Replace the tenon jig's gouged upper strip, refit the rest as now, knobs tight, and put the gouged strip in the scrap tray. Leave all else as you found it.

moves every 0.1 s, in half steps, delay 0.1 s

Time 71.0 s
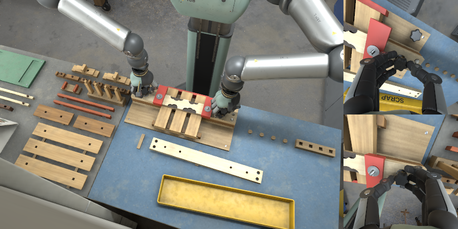C564 R466743398500600500401500490028t500478645i523517646m500524647r477515645e408631420 L549743373500600500599500517028t500522645i523483645m500477647r477483645e612641355

R499498501501384499500 L496498502499382501500
R499500501500392500500 L496498502499390501500e503506500
R499500501499432499500 L497498500499432501500
R499498501499474499500 L497498500500476500500
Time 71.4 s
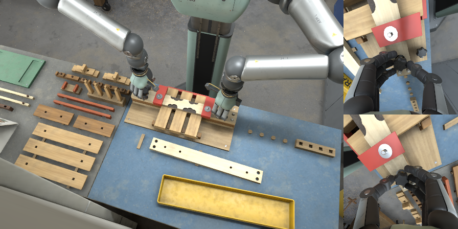C564 R466743398500600500438500421028t500478645i523517646m500524647r477515645e407632420 L549743373500600500555500583028t500522645i523483645m500476647r477483645e613643356

L497498500500496500500
hold
R500500500500502500500t500507498i500499500m500492498r500499500 Lt500493498m500506499
R500500500500508500500t500502500m500497500 L499498501500508500500t500498500m500502500
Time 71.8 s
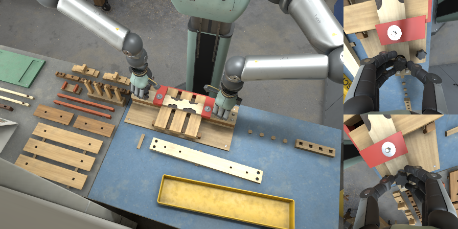C564 R466743398500600500442500418028t500478645i523517646m500524647r477515645e407631421 L549743373500600500551500586028t500522645i523483645m500476647r477483645e613643355

R499500501500512500500t500499500i500501500m500501500r500501500 L497498500500514500500t500501500m500499500
R499500501500512500500 L497498500500514500500i500499500r500499500
R500500500500516500500t500499500i500502500m500501500r500502500 L499498501500518500500t500501500i500498500m500499500r500498500
R500498500501554501500i500502500m500501500r500502500 L500500503500554500500m500499500
